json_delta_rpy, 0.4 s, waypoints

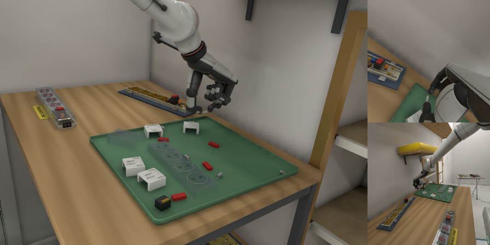R 727 -93 49, 0 0 -100, 100 7 0, 12, tips 25 42 155, 25 88 157, 9 64 89, -15 61 79, -31 59 72. Camera 207 -762 365, 51 77 -38, 85 -53 8

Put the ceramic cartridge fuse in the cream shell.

{"arm": {"position": {"x": 15.1, "y": 109.7, "z": -0.9}, "rotation": {"roll": 0.4, "pitch": -0.3, "yaw": 6.1}, "grip": 0.00, "thumb": {"thumb_x": 0.7, "thumb_y": 11.3, "thumb_z": -4.2}, "index": {"index_x": 1.7, "index_y": -10.4, "index_z": -4.6}, "middle": {"middle_x": 0.0, "middle_y": 0.2, "middle_z": 0.7}, "ring": {"ring_x": -0.4, "ring_y": 0.5, "ring_z": -0.4}, "little": {"little_x": 1.0, "little_y": -0.6, "little_z": 0.4}}}
